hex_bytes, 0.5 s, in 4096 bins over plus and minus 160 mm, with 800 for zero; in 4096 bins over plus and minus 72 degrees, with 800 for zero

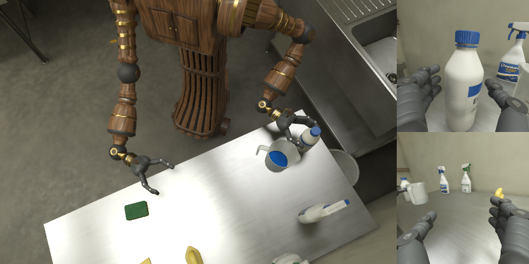R -202 1173 236, 86 0 -51, -51 -1 -86, 103, tips 0 -61 145, 23 60 147, 0 59 146, -23 59 147. L 414 1186 417, 76 0 -65, -65 0 -76, 86, tips 0 52 145, 23 -51 147, 0 -51 147, -23 -51 147. Camera 2191, -4 94 35, 100 5 0

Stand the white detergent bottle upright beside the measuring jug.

8008008008008008002DE8008008008008008008008008008008008009127FF4A8800800800454800800800800800800800800800800800800
